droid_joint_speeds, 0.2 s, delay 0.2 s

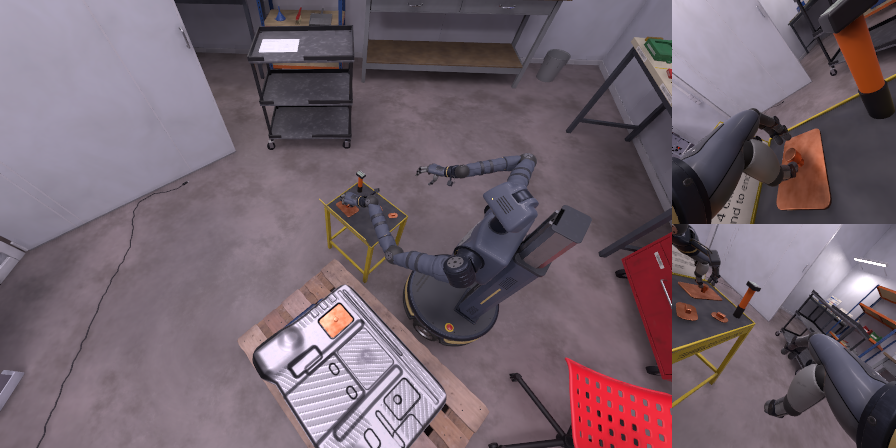R joints 82 87 -97 131 24 -37 69, 502 -302 654, 40 10 -91, 90 15 41, 78, tips 15 0 124, 23 93 126, 6 93 125, -10 40 66, -22 39 60. L joints 52 3 -39 61 -5 -57 45, 770 78 567, 34 3 -94, -93 -9 -35, 35, tips 15 -21 124, 24 -71 126, 6 -72 125, -10 -40 66, -21 -40 59. Torso joints 358. Base. Camera 121 878 1902, 38 -40 -84, -75 -66 -2

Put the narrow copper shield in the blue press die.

[0.00, 0.00, 0.00, 0.00, 0.00, 0.01, 0.00, 0.19, 0.000, 0.000, 0.000, 0.000, 0.000, 0.000, 0.000, 0.000, 0.000, 0.000, 0.000, 0.000, 0.000, 0.000, 0.000, -0.02, -0.01, 0.00, -0.05, -0.02, 0.06, 0.02, 0.77, 0.001, -0.015, 0.000, 0.000, 0.020, 0.000, 0.000, 0.008, 0.000, 0.000, 0.000, 0.000, 0.000, 0.000, 0.000, 0.000, 0.000, 0.000, 0.00]
